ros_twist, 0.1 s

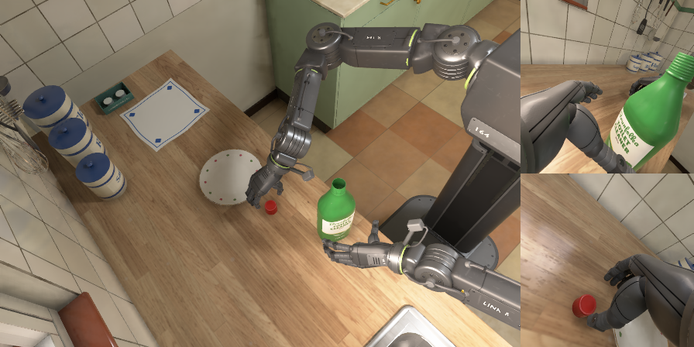R 553 -349 75, 0 0 -100, 98 -19 0, 56, tips 13 5 104, 18 74 106, 3 74 105, -10 74 102, -24 76 91. L 492 -119 151, -29 -80 -53, -94 34 0, 81, tips 12 24 96, 18 -102 97, 3 -103 97, -11 -103 94, -24 -98 78. Camera 779 56 964, -25 -46 -85, -76 64 -12

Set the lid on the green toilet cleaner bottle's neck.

right_twist: {linear: {x: -0.009, y: 0.000, z: -0.087}, angular: {x: 0.00, y: 0.00, z: 0.00}}
right_gripper: {position: 0.052}
right_thumb: {thumb_x: 0.000, thumb_y: 0.015, thumb_z: 0.000}
right_index: {index_x: 0.000, index_y: -0.015, index_z: -0.005}
right_middle: {middle_x: 0.000, middle_y: -0.014, middle_z: 0.000}
right_ring: {ring_x: 0.000, ring_y: -0.014, ring_z: 0.000}
right_little: {little_x: 0.000, little_y: -0.014, little_z: 0.000}
left_twist: {linear: {x: -0.043, y: -0.104, z: -0.074}, angular: {x: 0.00, y: 0.00, z: 0.00}}
left_gripper: {position: 0.081}
left_thumb: {thumb_x: 0.000, thumb_y: -0.013, thumb_z: 0.010}
left_index: {index_x: 0.000, index_y: 0.021, index_z: 0.012}
left_middle: {middle_x: 0.000, middle_y: 0.026, middle_z: 0.017}
left_ring: {ring_x: 0.000, ring_y: 0.000, ring_z: 0.000}
left_little: {little_x: 0.001, little_y: 0.014, little_z: 0.014}
